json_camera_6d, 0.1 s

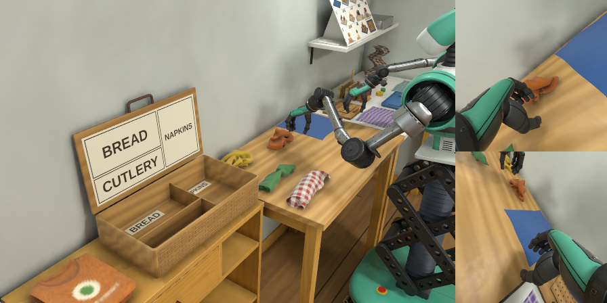R 628 -206 2143, -2 89 46, -100 -2 0, 50, tips 15 15 124, 21 79 125, 4 79 126, -13 80 122, -28 82 109. L 319 -99 1933, -1 88 48, 78 31 -55, 42, tips 15 -18 124, 21 -75 126, 4 -76 126, -12 -76 121, -28 -78 110. Base. Camera 1712, 0 -89 -46
{"right": {"position": [0.628, -0.206, 2.143], "rotation": [-0.013, 0.460, -0.888, -1.000, -0.020, 0.004], "gripper": 0.050, "thumb": [0.015, 0.015, 0.124], "index": [0.021, 0.079, 0.125], "middle": [0.004, 0.079, 0.126], "ring": [-0.013, 0.080, 0.122], "little": [-0.028, 0.082, 0.109]}, "left": {"position": [0.319, -0.099, 1.933], "rotation": [0.630, -0.362, 0.687, 0.777, 0.309, -0.549], "gripper": 0.042, "thumb": [0.015, -0.018, 0.124], "index": [0.021, -0.075, 0.126], "middle": [0.004, -0.076, 0.126], "ring": [-0.012, -0.076, 0.121], "little": [-0.028, -0.078, 0.110]}, "base": [0.000, 0.000, 0.000]}

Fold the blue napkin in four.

{"right": {"position": [0.615, -0.207, 2.157], "rotation": [-0.135, 0.456, -0.879, -0.991, -0.080, 0.111], "gripper": 0.050, "thumb": [0.015, 0.014, 0.124], "index": [0.021, 0.079, 0.125], "middle": [0.004, 0.079, 0.125], "ring": [-0.013, 0.080, 0.122], "little": [-0.028, 0.082, 0.109]}, "left": {"position": [0.351, -0.108, 1.957], "rotation": [0.651, -0.358, 0.670, 0.759, 0.311, -0.571], "gripper": 0.043, "thumb": [0.015, -0.018, 0.124], "index": [0.021, -0.075, 0.125], "middle": [0.004, -0.076, 0.126], "ring": [-0.012, -0.076, 0.122], "little": [-0.028, -0.077, 0.110]}, "base": [0.000, 0.000, 0.000]}
